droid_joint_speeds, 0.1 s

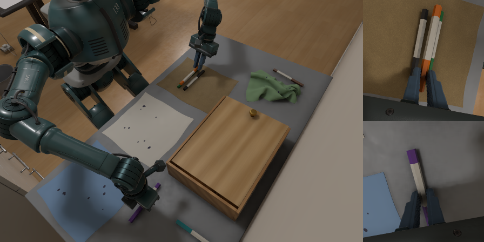R joints 105 42 -124 66 -69 73 -75, 567 -351 14, -1 1 -100, 100 4 -1, 12. L joints 96 65 -99 119 -74 76 -41, 371 210 46, -10 -29 -95, -99 5 9, 12. Torso joints 257. Base. Camera 835 -440 739, -40 44 -80, 79 61 -6

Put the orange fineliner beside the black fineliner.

[0.01, 0.00, 0.00, 0.01, 0.00, 0.00, 0.01, 0.92, -0.05, -0.02, -0.05, 0.06, -0.16, -0.05, 0.16, 0.92, 0.000, 0.000, 0.000, 0.00]
